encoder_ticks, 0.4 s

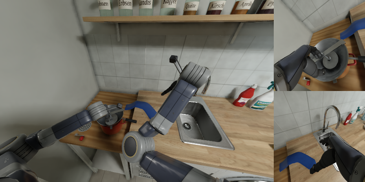R joints -46 75 45 104 -60 -98 28, 542 -165 1206, 39 39 -84, 60 -80 -9, 96, tips 15 -12 123, 21 106 124, 4 106 125, -13 107 122, -28 104 102. L joints 53 68 -87 110 31 -90 76, 507 227 1003, 7 2 -100, -91 -41 -7, 47, tips 15 -15 124, 24 -77 124, 6 -77 124, -10 -40 66, -21 -39 59. Torso joints 630. Base. Camera 113 3 1508, 81 4 -58, 5 -100 0
1522,2903,2558,3232,1366,934,2371,96,15,-12,123,21,106,124,4,106,125,-13,107,122,-28,104,102,2650,2827,1061,3301,2397,1027,2908,47,15,-15,124,24,-77,124,6,-77,124,-10,-40,66,-21,-39,59,630,0,0,2048

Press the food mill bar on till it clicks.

1524,2907,2555,3226,1364,934,2373,96,15,-12,123,21,106,124,4,106,125,-13,107,122,-28,104,102,2642,2832,1069,3280,2445,1017,2890,39,15,-20,124,24,-73,125,7,-74,126,-10,-40,66,-21,-39,59,629,0,0,2048
